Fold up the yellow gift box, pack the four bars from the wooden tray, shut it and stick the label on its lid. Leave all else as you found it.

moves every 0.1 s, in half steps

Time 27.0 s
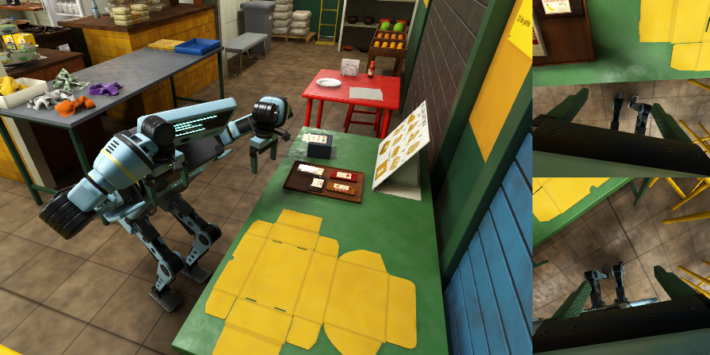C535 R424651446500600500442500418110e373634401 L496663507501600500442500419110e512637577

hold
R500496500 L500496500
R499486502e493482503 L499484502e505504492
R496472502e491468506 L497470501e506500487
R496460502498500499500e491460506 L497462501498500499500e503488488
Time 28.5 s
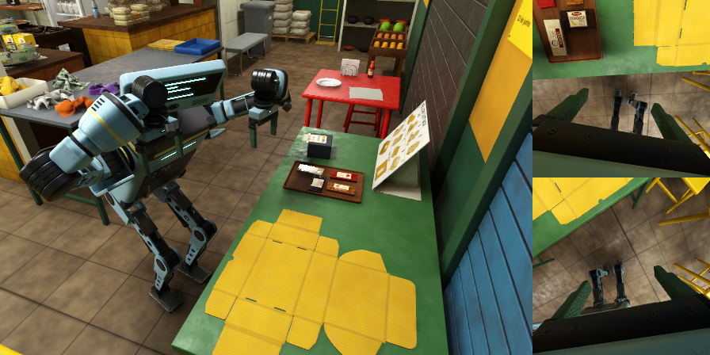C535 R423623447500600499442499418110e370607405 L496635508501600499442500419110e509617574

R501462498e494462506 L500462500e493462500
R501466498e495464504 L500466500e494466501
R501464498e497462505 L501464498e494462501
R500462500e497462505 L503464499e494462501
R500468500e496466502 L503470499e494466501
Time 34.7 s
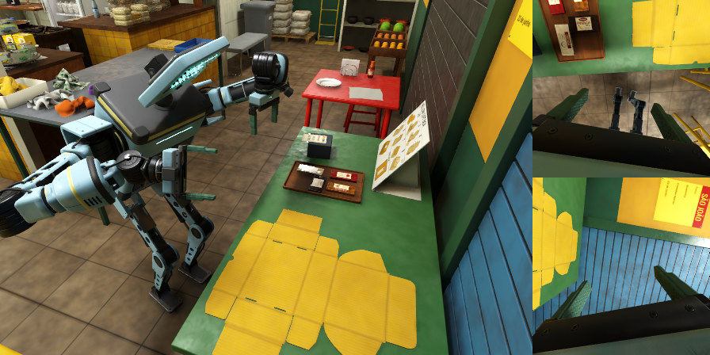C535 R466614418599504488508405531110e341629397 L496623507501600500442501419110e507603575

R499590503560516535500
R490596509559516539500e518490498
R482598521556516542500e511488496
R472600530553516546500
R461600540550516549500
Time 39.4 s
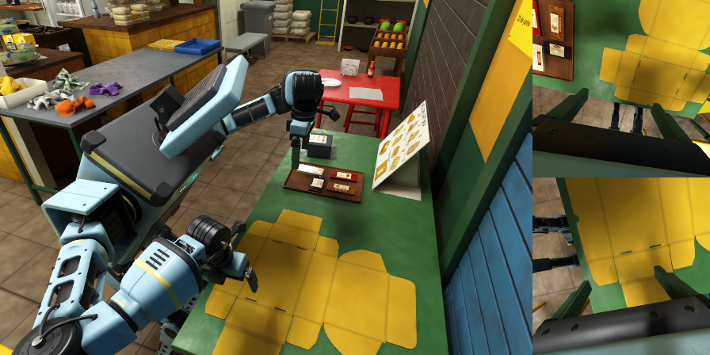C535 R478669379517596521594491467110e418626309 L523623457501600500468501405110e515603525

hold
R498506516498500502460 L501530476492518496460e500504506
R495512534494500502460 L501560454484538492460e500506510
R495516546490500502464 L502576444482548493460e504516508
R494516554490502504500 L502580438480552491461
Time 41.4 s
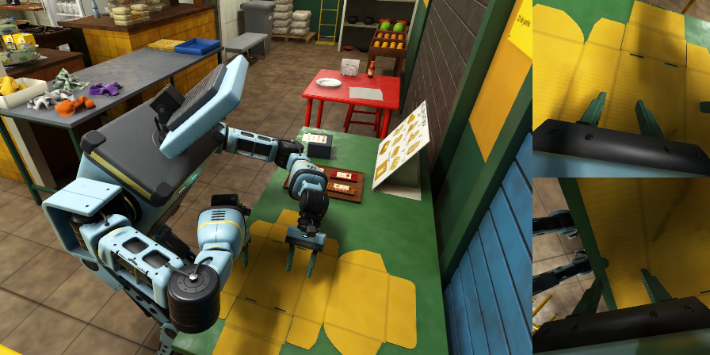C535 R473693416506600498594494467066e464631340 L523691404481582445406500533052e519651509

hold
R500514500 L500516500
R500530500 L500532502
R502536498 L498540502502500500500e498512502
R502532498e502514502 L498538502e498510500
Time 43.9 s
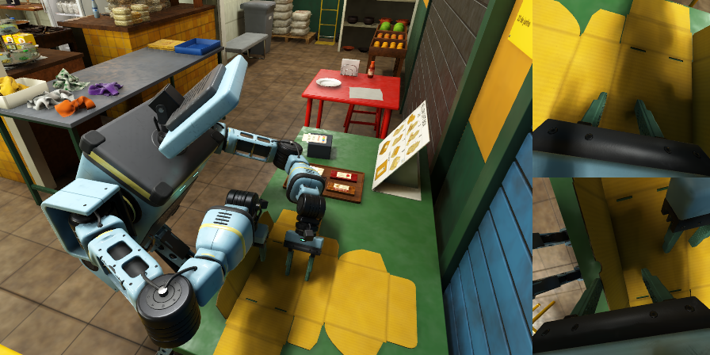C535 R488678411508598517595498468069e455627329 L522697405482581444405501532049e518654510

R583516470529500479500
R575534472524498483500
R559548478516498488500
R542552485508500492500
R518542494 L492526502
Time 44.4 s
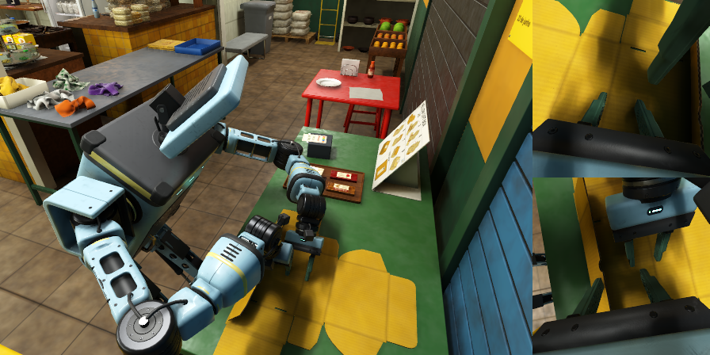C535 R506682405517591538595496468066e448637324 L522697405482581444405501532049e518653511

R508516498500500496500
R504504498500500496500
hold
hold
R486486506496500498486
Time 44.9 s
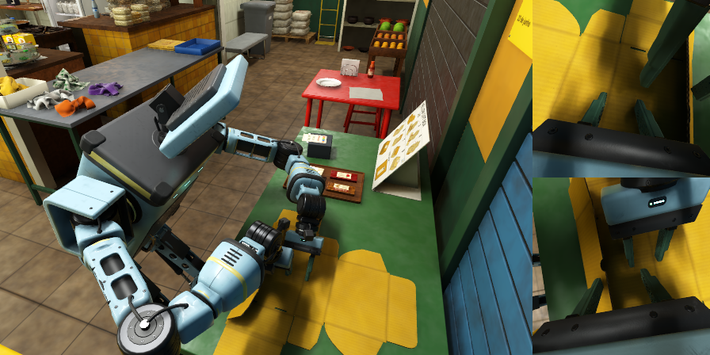C535 R507684405518590538594495468066e447638323 L522697405482581444405501532049e518653511

R468468511492502500500
R468450509490506504500e504456500
R476444499490514506500 L494522506506502500500
R497462476492528510500 L505500524514502498500
R515488458496540512500 L519472545524502493500
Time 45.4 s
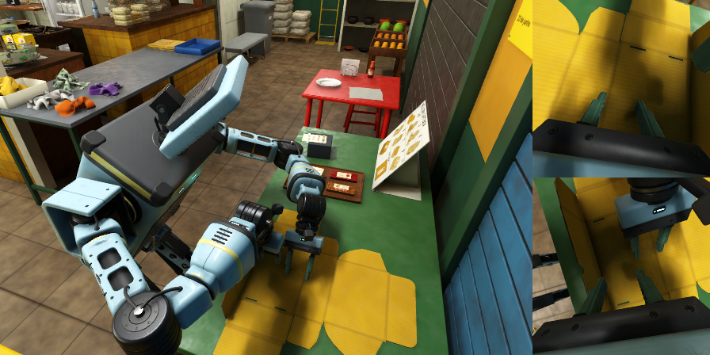C535 R500673404517594529590497457052e448629323 L522697407482583448406500533052e519652511

R523502451498546512500 L536444559526510487500
R523504449498548512500 L540436565526522483500
R523506447498548512500 L538454559519536481500
R525506447498548512500e494490496 L535474551513548482500e504464504
R523506447498548514500e496488498 L531492543509554482500e502476504
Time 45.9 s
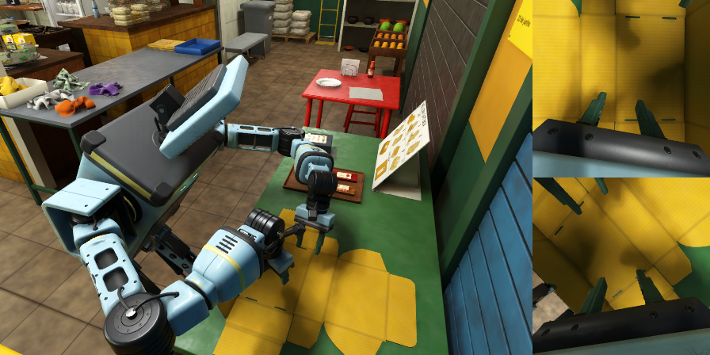C535 R507674390517597520562506422052e446627322 L532684422486594469417506556052e521639514

R523506449498548512500 L527498537506554484500e500488506
R523508449498548512500 L527500535504556484500e500492506
R523508449498548512500 L527502535504556484500e500492506
R521506449498548512500 L527502535504554484500
R521506449498546512500 L527502535504554486500
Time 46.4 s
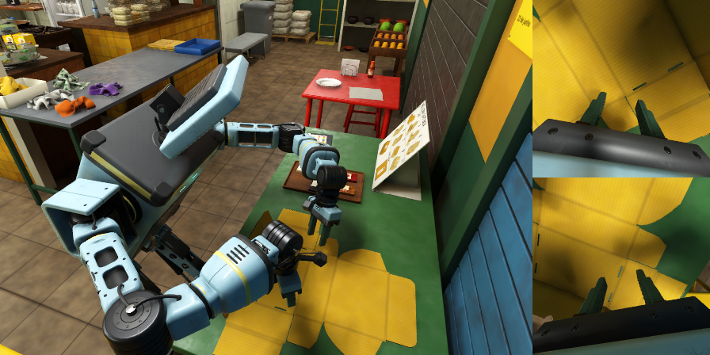C535 R513676376511599512520510402052e446626322 L539684433487597481458512590052e521637515

R523506449498546512500 L529502535504556486500
R521508449498548512500 L529502533504556484500
R521516449498548512500 L527500533504554484500
R519530451498544512500e508504506 L527504533504554484500e500486512
R511556462498530508500 L527516533504552486500
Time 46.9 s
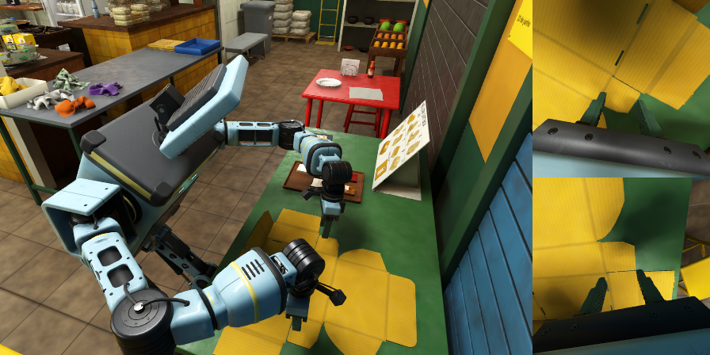C535 R520680363503600508474509404052e448627324 L547684442494599490511511599052e521635518

R503574476500514502500 L525528527504546488500
R498570488500504500500 L514546516502526492500
R498554494 L504558506
R500542498 L500556502500502500500
R500534500500500500500 L500540500
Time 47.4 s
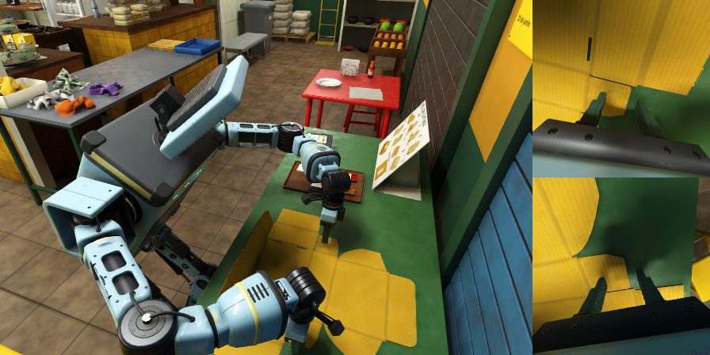C535 R520696359502600508468508406052e448635323 L550695446498600493532508594052e520640520

R500520500 L500522500
hold
hold
R504508510 L500506488
R511504520e512496510 L501502476
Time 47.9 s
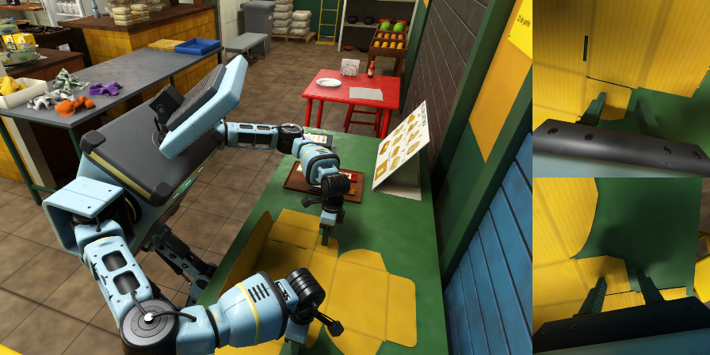C535 R520697359502600506467507406054e448635324 L550698446498600494533507594053e520641519

R513504526 L499502472
R511502522 L497500480
R506496516 L496494488
R504488510 L498486492
R504474512 L496472490498500500500
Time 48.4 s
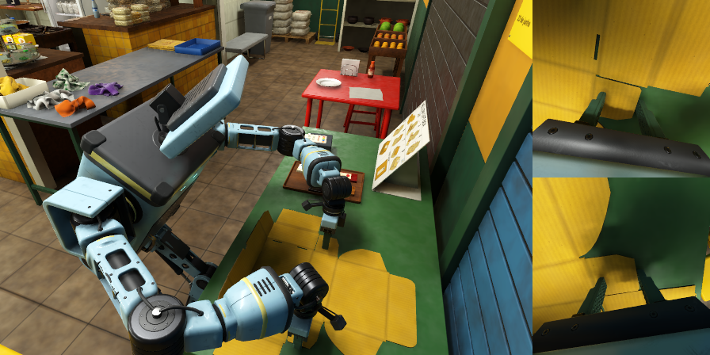C535 R522697362502600506467507406054e451634326 L550697442498600494532507594053e520640516

R504462516 L494462486
R509452524506500498500 L491454478494500502500
R511448532512500496500 L487448468488500504500e502478494
R515448544522498491500 L483448456478500507500e502484498
R520452555530498489500 L481452447470502511500e500498502
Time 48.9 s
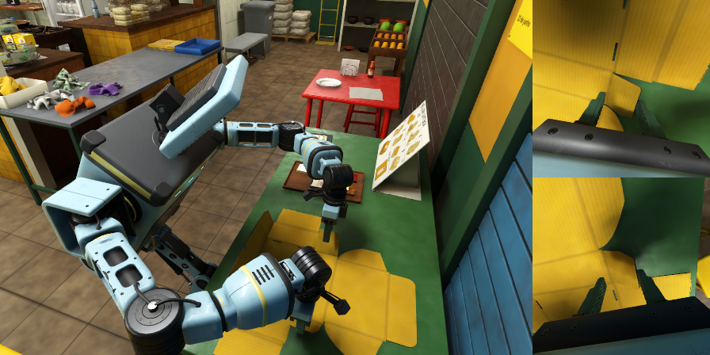C535 R523684367505599513467514407055e451630326 L548684437496599487532514594054e521635515

R526466567538498487500 L476464437462502515500e500512500
R526482573542498485500 L474480431460500515500
R526506569538498487500e496528498 L476502435464500515500
R522524559532498489500 L481518449472500513500
R517538544518500494500 L494532484498500506500
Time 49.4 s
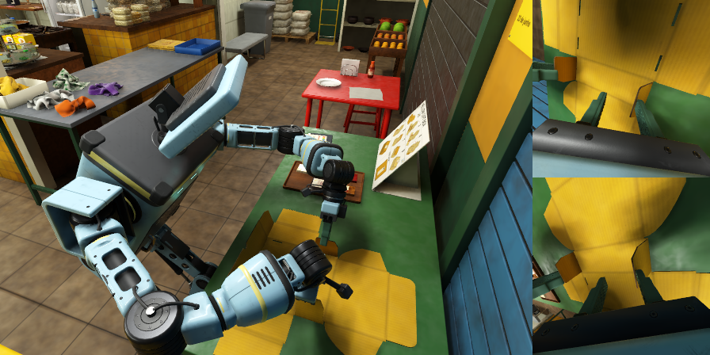C535 R529678384515589543471545416052e451634326 L543678422486590458529544585052e521640514

R513530534 L506528514522502501500
R507520524 L507518526532504505500
R504526518 L503520524532506515500
R506528512 L500518518531506521500
R504528508 L500518514531506523500
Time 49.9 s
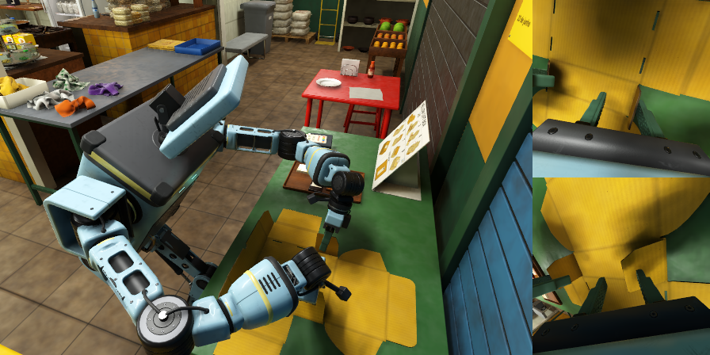C535 R531685390516588545471548417052e454639329 L544685427474595483529524592052e521638503

R500526506 L500514512531506525500
R500524506 L500514512529506525500
R500520502 L500512512525504521500
R500516500 L500510512522504517500
R500512500 L500508510520504515500
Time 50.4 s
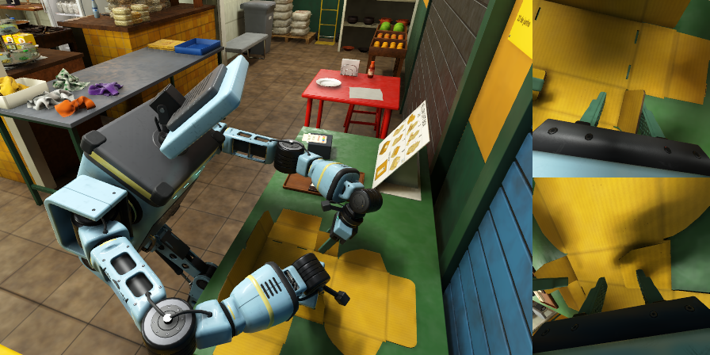C535 R532691391516588545471548417052e454642329 L544688430453588508531507595052e516638481

L498508506514504510500
L496512504508502506500
L492518508508502508500
L490520508508502508500e479502457
L496510502e479502461
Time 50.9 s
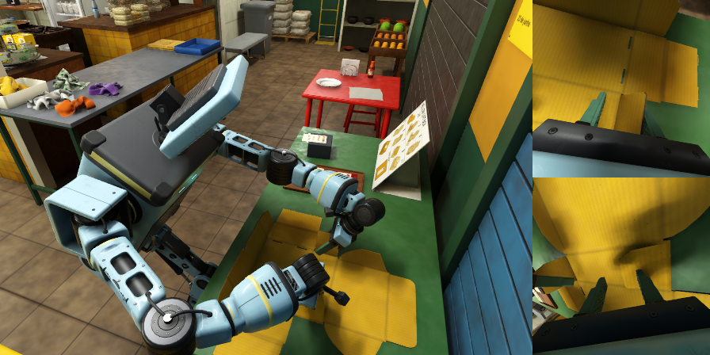C535 R532691391516588545471548417052e454642330 L541692432446582518533501594052e510639468

L506500502e483498472
hold
hold
hold
hold
hold
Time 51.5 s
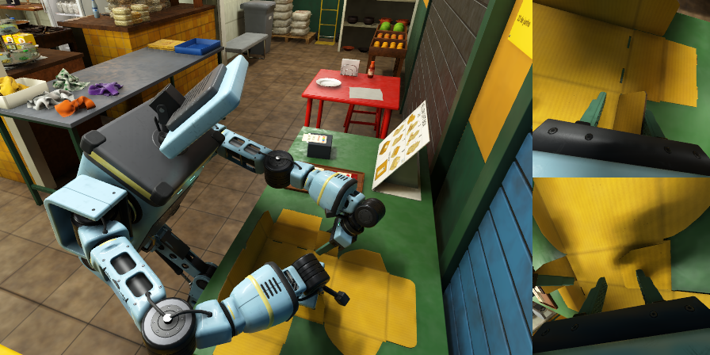C535 R532691391516588545471548417052e454642330 L542692432446582519533500594052e508639464

R498484496502500500508 L500500498502500500460
R496460490500500502500 L500500498502500500460
R493440474492500504500e498456494 L500500500500500500460
R485438462482498506500 L500500500500500500467
R473446463476488505500
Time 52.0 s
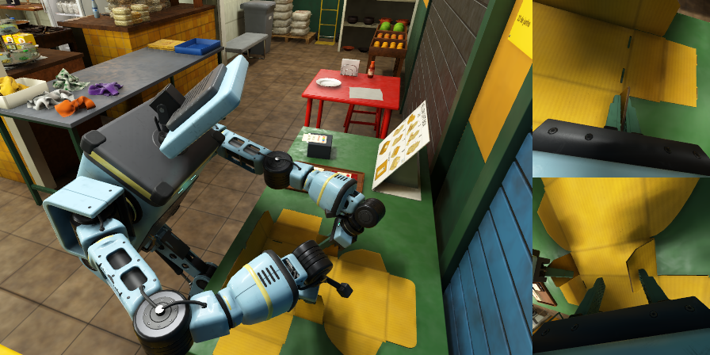C535 R529679385513592538472540413060e453634328 L542692432446582519533500594003e507639463

R461458469474478503500
R455466471476470501500
R455474477478470499500 L502502500e506494512
R462482485484482500500 L504504500500500494500e529482543
R470490493490496502500 L502502502498500490500e544468573
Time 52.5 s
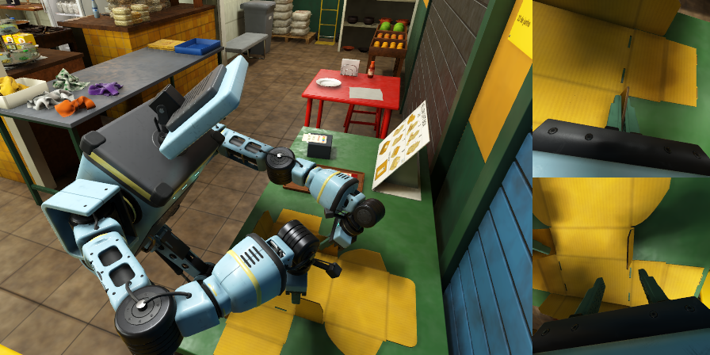C535 R517671379507598521491522403060e450627325 L542692432448583519533499594002e510638467

R476492495492502502500 L500500502494500486500
R474494495492502502500 L496500502494498486500
R474492495494504500500 L496500502496498486500
R468496497496516502500 L496500502493500480500
R460498499496530504500e480488487 L494500502489500470500
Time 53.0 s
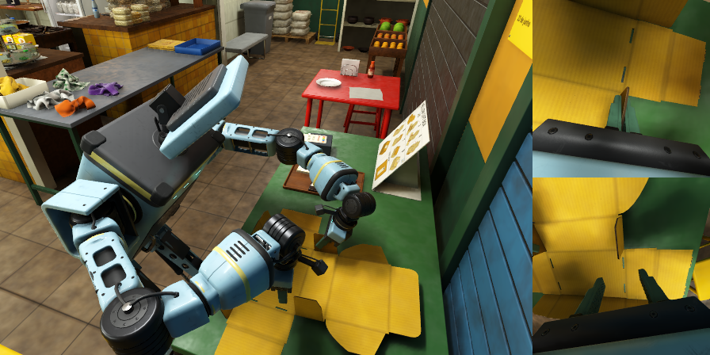C535 R509670377507599514482515403060e445625322 L541691432462591514532499595002e518629485

R456500501496540506500e476484485 L492498502487500466500e516454572
R456500501498542506500 L492498504487500466500e510454560
R458498499498540504500 L492500502489502464500
R458502501498540504500 L492500502489502464500
R458502501498540504500 L492502504487500464500
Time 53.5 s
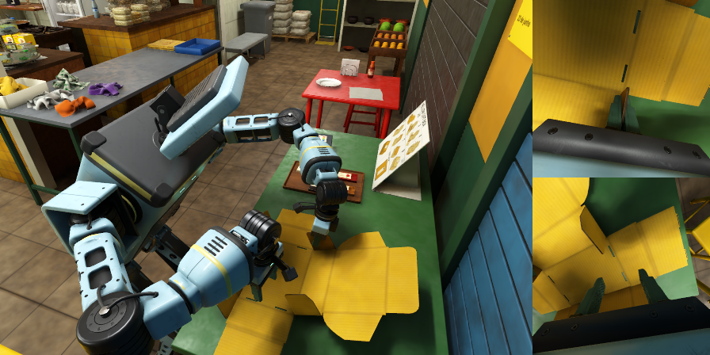C535 R497670377507599509445512417060e439622318 L539690433493600503532499595002e520619501

R458502501496540504500 L492502504487500464500
R458500501496540504500 L492502504489502466500
R458500501498540506500 L492504504489502466500e495472522
R458502501498540506500 L492506504489500466500e494474518
R458502501498540504500 L494506504489500466500e494478510
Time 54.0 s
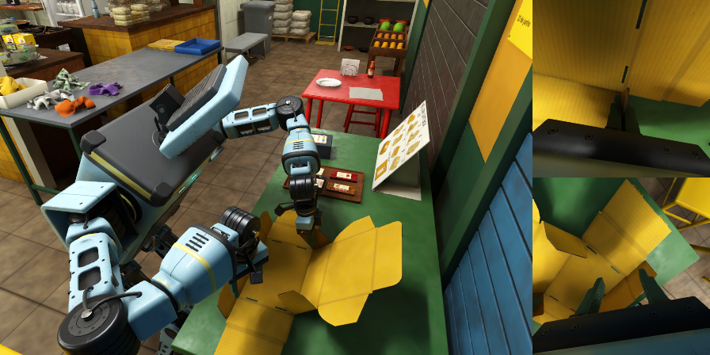C535 R485671378505600504418506443060e434621315 L536690434526596491532500595002e519611510

R458500501498540504500 L494508504491500466500
R458500501498540504500e482488494 L494508504491500466500
R458500503498540504500 L494510504491500466500
R458502503498540506500 L494512506491502468500
R462514501498536506500 L494512504491500468500
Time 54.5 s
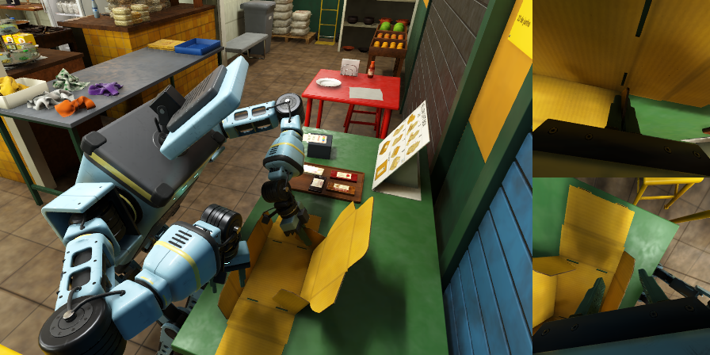C535 R473671378501600501402501478060e429619314 L534691434555581480533501594002e518609511

R470530501498530504500 L494514504491500468500
R482540500500518502500 L496514504491500468500
R494546500 L496514504491500470500
R500544500 L500512502495500480500
R500538500500500500500 L502510500
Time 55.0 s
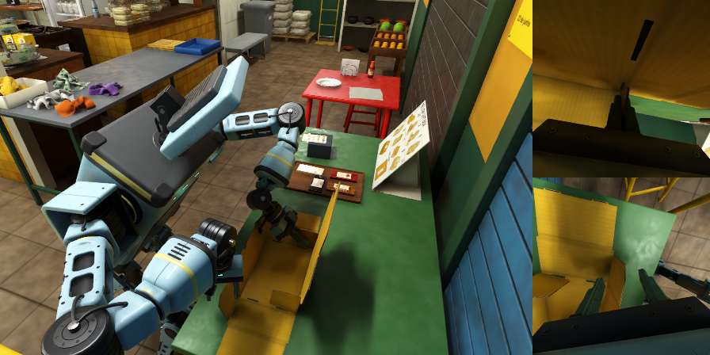C535 R470682378500600500401500489060e428624312 L532692435574562474533501594002e520616507

R500524500
hold
hold
hold
R502500500500500500472
hold
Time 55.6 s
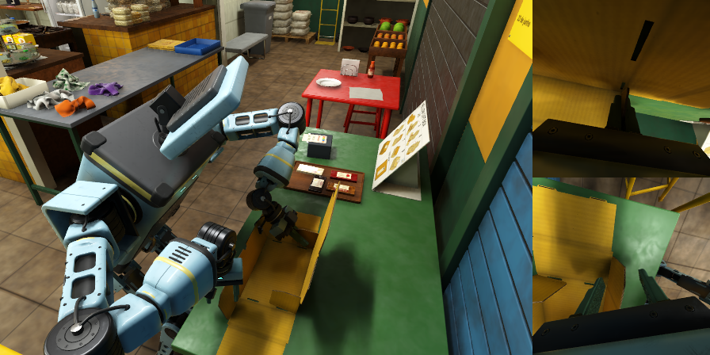C535 R470684378500600500401500490056e428625312 L532692435574562474533500594002e520616507

hold
hold
hold
hold
R510500504500490500500
R530500517500468500500e532492513
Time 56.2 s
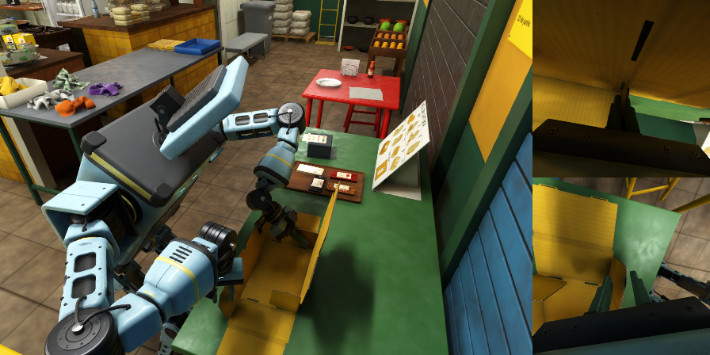C535 R471684378500600500401500487032e429625313 L532692435574562474533500594002e520616507

R547502525500450500500e549492523
R551502523500444500500e547496523
R548500517500442500500
R544500513500442500500
R542502513500442500500
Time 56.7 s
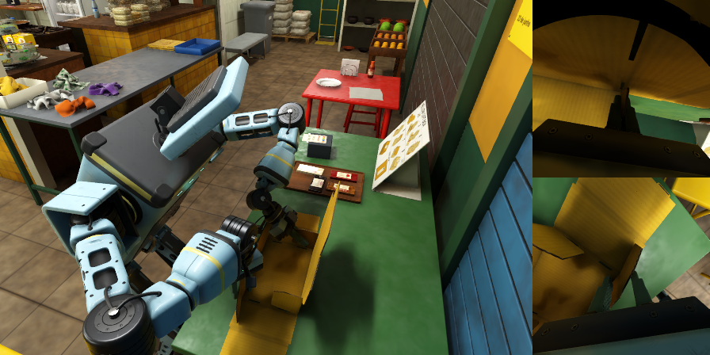C535 R483684384500600500420500439032e441624319 L532692435574562474533501594002e520616507

R541502519500442500500
R541502525498442496500
R539508533496444488500e537496529
R537520537491450476500
R535534535487460460500 L490508484500508504500
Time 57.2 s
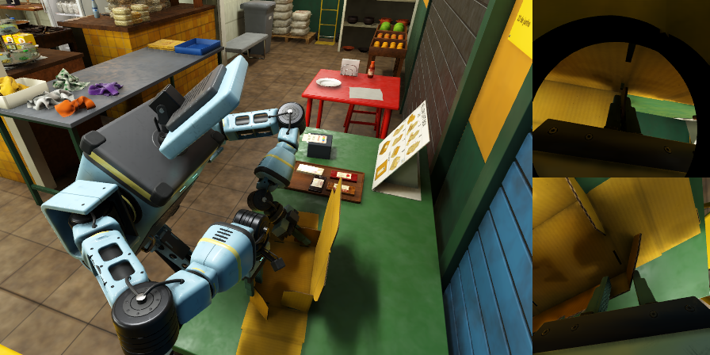C535 R492685389507600494459498409038e449624325 L535693437576561479528499596005e520616507

R533544527487472452500
R536544517491484456500
R542534507493492464500
R544524501497496480500
R544518499e510504508
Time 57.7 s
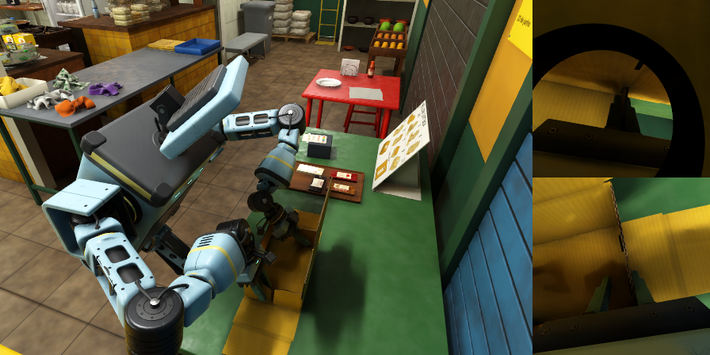C535 R500694390540591488470500405033e450629325 L534694436575562477530499595003e520616507

R538516495
R524512491498500500500
R510508494
hold
hold
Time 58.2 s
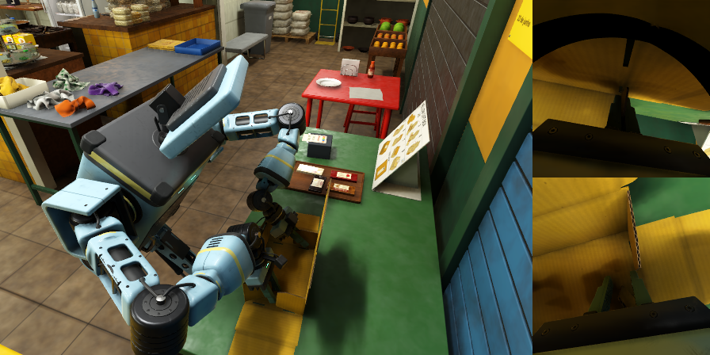C535 R506695389540591487471500404032e452629327 L533694435573563475532500595002e520616507

R502506498500502498468
hold
hold
hold
hold
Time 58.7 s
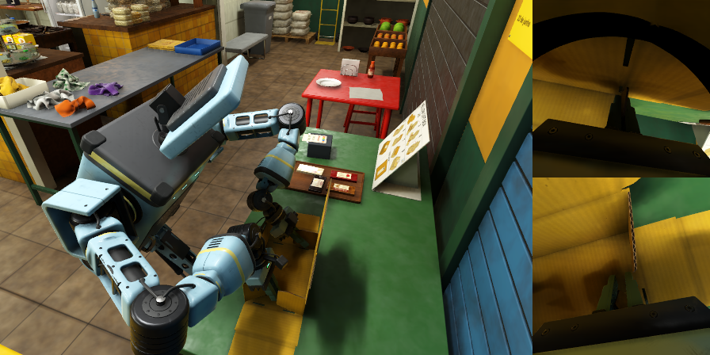C535 R506695389540591488471501404015e452629327 L533694435573563475533500595002e520616507

hold
hold
L500500500
hold
hold
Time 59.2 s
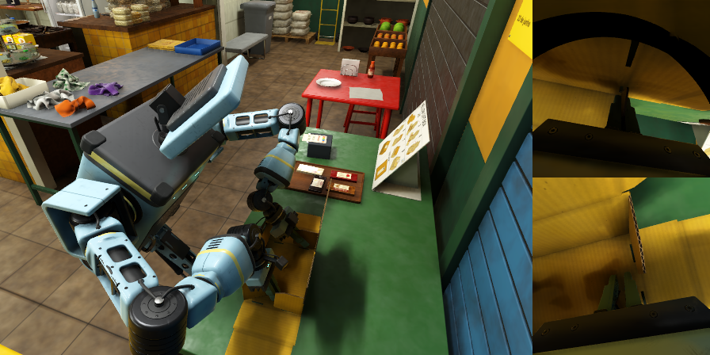C535 R506695389540591489471501404012e451629326 L533694435573563475532500595002e520616507

hold
hold
hold
R498504500498502498520
hold
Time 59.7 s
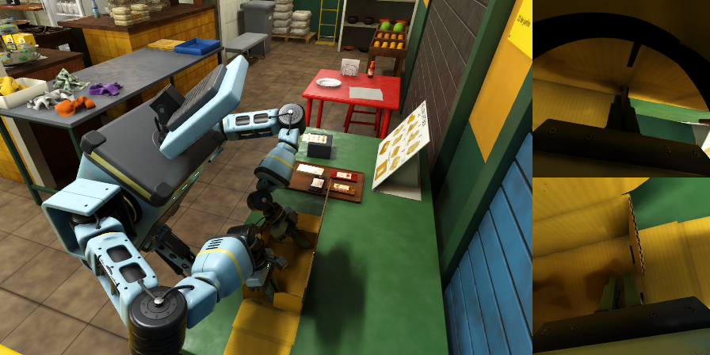C535 R506695389540591489471502404012e451630326 L533694435573563475532500595002e520616507

hold
hold
R498504498498502500500
R484496500498500500500
R468488505500496500500
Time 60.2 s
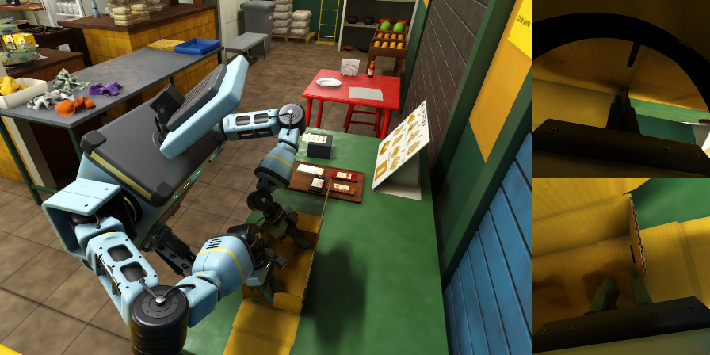C535 R505695389540591488471500404032e452629326 L533694435573563475532500595002e520616507

R462484499502498504500
R464486491502500508500
R469488479504500514500
R479490471504500516500
R489494478502500510500
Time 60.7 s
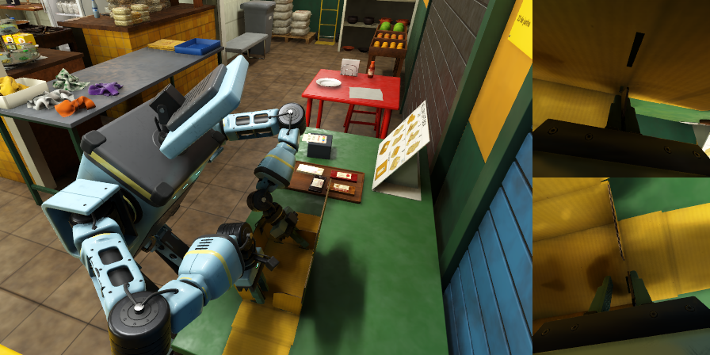C535 R497691385532594491473500404032e445627321 L533694435573563475533500594002e520616507

R496498492502500504500
hold
hold
R512510496494502488500e506500504
R524520491491504478500
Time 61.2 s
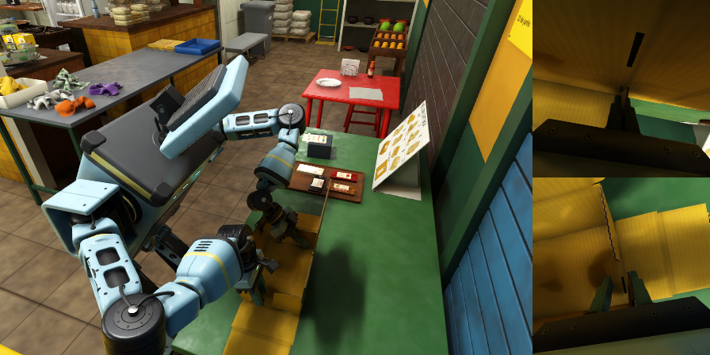C535 R497692384533594490472500404032e444627321 L533694435573563475533500595002e520616507

R530518491496504482500
R532512489
R530518489
R524518491
R514514496
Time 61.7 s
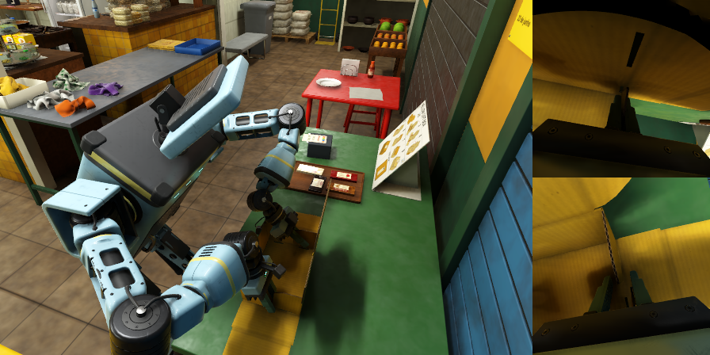C535 R505695382540591488471500404032e446629322 L533694435573563475533500594002e520616507

R504510498498500498500
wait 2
R496506500500500498468
hold
R498506500
hold
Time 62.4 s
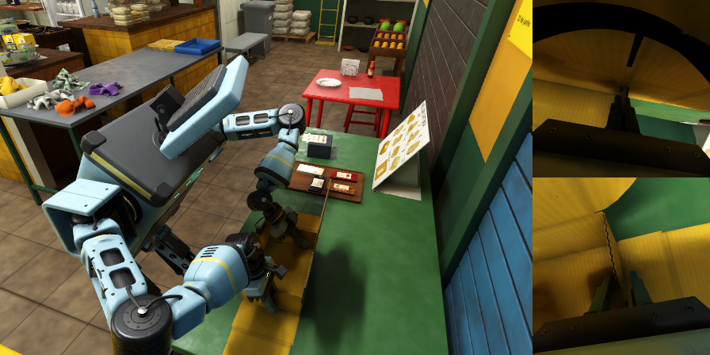C535 R506695381540591488471500404032e446630322 L533694435573563475533500595002e520616507

hold
hold
hold
hold
hold
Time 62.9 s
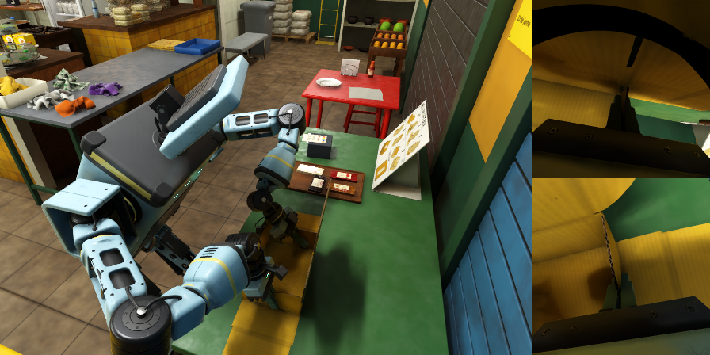C535 R506695381540591489471501404003e446630322 L533694435573563475533500595002e520616507

hold
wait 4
L502500500500500498540
L502500500500500498540
L500500500500500498540
L500500500500500500540
